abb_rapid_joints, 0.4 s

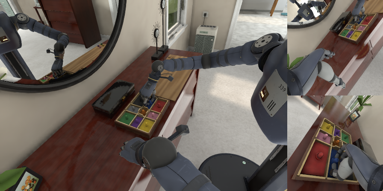R joints 46 41 -45 86 75 -66 -30, 587 -199 803, 0 0 -100, 54 84 0, 9, tips 17 29 107, 18 63 108, 6 45 65, -10 43 57, -22 42 52. L joints 101 63 -101 109 -90 51 -173, 539 226 951, 0 0 -100, -77 64 0, 96, tips 15 12 123, 21 -106 124, 4 -106 125, -13 -107 122, -28 -104 102. Torso joints 629. Base. Camera 443 475 1461, 19 -73 -65, -98 -18 -9
T_ROB_R: MoveAbsJ [46.0,41.0,-44.6,85.9,75.1,-66.4,-30.5], vmax, fine, tool0;
T_ROB_R: g_MoveTo 9.3;
T_ROB_R: Set_thumb [17.5,29.3,107.2];
T_ROB_R: Set_index [18.2,62.6,108.2];
T_ROB_R: Set_middle [6.4,44.6,64.8];
T_ROB_R: Set_ring [-9.9,42.7,57.0];
T_ROB_R: Set_little [-22.0,41.6,51.8];
T_ROB_L: MoveAbsJ [101.0,62.9,-100.7,108.7,-90.1,50.8,-172.8], vmax, fine, tool0;
T_ROB_L: g_MoveTo 96.0;
T_ROB_L: Set_thumb [15.0,12.0,123.1];
T_ROB_L: Set_index [21.1,-105.7,124.2];
T_ROB_L: Set_middle [4.0,-106.2,125.3];
T_ROB_L: Set_ring [-12.6,-106.9,121.5];
T_ROB_L: Set_little [-28.2,-104.4,102.2];
Set_torso [629.3];
Set_base [0.0,0.0,0.0];

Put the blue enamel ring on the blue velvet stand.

T_ROB_R: MoveAbsJ [47.1,41.4,-44.2,87.1,75.5,-67.9,-29.3], vmax, fine, tool0;
T_ROB_R: g_MoveTo 17.1;
T_ROB_R: Set_thumb [17.4,23.9,107.3];
T_ROB_R: Set_index [17.6,68.6,108.4];
T_ROB_R: Set_middle [6.4,44.1,66.8];
T_ROB_R: Set_ring [-10.0,42.8,58.5];
T_ROB_R: Set_little [-21.8,41.6,52.7];
Set_base [0.1,0.0,0.0];
